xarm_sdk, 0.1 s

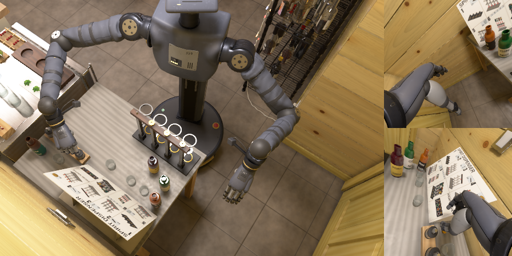R 548 -338 177, 4 11 -99, 75 65 11, 22, tips 15 21 124, 15 73 125, 6 43 74, -10 40 66, -21 39 60. L 520 340 242, 0 0 -100, -97 26 0, 96, tips 15 12 123, 21 -106 124, 4 -106 125, -13 -107 122, -28 -104 102. Base. Camera 885 224 1463, -41 -8 -91, -29 96 4
right.set_servo_cartesian([548.3, -337.9, 177.3, 173.8, -3.2, 131.3])
right.set_gripper_position(199)
right.move_thumb(15.1, 20.7, 124.0)
right.move_index(15.0, 73.1, 125.1)
right.move_middle(6.5, 43.2, 73.9)
right.move_ring(-9.7, 39.8, 66.1)
right.move_little(-21.1, 38.8, 59.9)
left.set_servo_cartesian([520.0, 340.1, 242.0, -179.9, 0.1, -105.1])
left.set_gripper_position(850)
left.move_thumb(15.0, 12.0, 123.1)
left.move_index(21.1, -105.7, 124.2)
left.move_middle(4.0, -106.2, 125.3)
left.move_ring(-12.6, -106.9, 121.5)
left.move_little(-28.2, -104.4, 102.2)
base.move(0.0, 0.0, 0.0)

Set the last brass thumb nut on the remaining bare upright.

right.set_servo_cartesian([569.0, -375.3, 149.2, 174.9, -3.0, 126.2])
right.set_gripper_position(196)
right.move_thumb(15.3, 20.0, 124.0)
right.move_index(15.0, 72.7, 125.4)
right.move_middle(6.5, 42.9, 73.4)
right.move_ring(-9.8, 40.2, 65.7)
right.move_little(-20.9, 38.7, 59.9)
left.set_servo_cartesian([520.4, 340.3, 241.8, -180.0, 0.1, -105.0])
base.move(0.1, 0.0, 0.0)
